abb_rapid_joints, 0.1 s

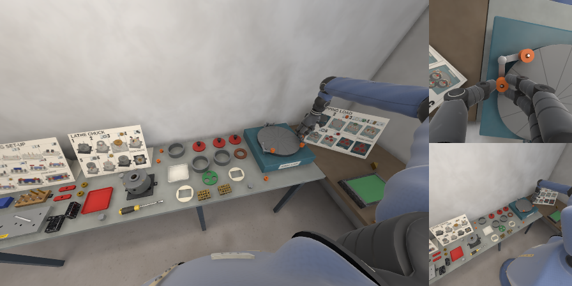R joints 91 67 -109 68 -75 7 -4, 730 -789 149, -2 2 -100, -11 99 2, 14, tips 0 -19 176, 15 18 179, -15 17 177. Torso joints 836. Base. Head -12 46. Camera 136 -28 848, 68 -14 -72, -21 -98 -1
MoveAbsJ [91.0,66.9,-108.6,68.0,-74.6,7.5,-4.4], vmax, fine, tool0;
g_MoveTo 13.8;
Set_thumb [0.0,-18.9,176.4];
Set_index [15.2,18.0,178.6];
Set_middle [-15.2,16.8,177.2];
Set_torso [835.7];
Set_base [0.0,0.0,0.0];
Set_head [-12.1,46.0];

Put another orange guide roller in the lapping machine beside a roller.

MoveAbsJ [90.2,66.6,-108.6,67.5,-74.0,7.6,-4.5], vmax, fine, tool0;
g_MoveTo 0.0;
Set_thumb [0.0,-9.2,172.6];
Set_index [15.2,7.2,174.7];
Set_middle [-15.2,11.7,175.3];
Set_head [-11.9,46.1];
